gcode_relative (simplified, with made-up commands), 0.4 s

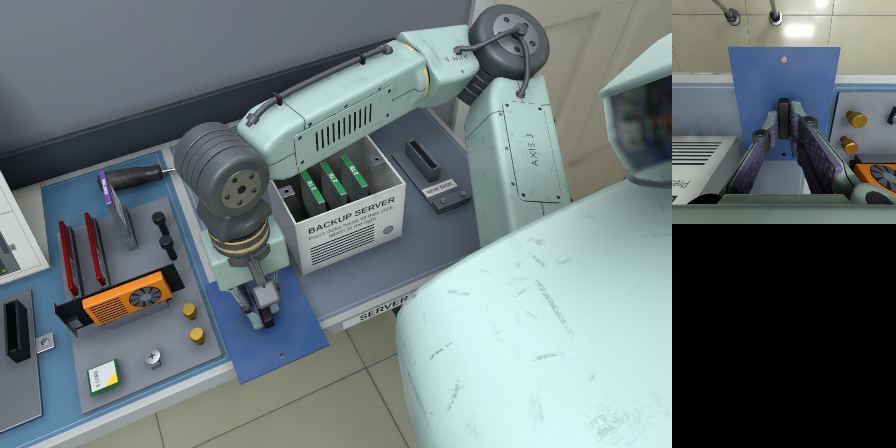R 477 211 30, 0 0 -100, 0 100 0, 13. Camera 104 249 611, 60 -24 -77, -42 -91 -4

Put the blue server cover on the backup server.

G91 G1 X0.4 Y1.3 Z28.9 A0.0 B0.0 C0.0 S0.0
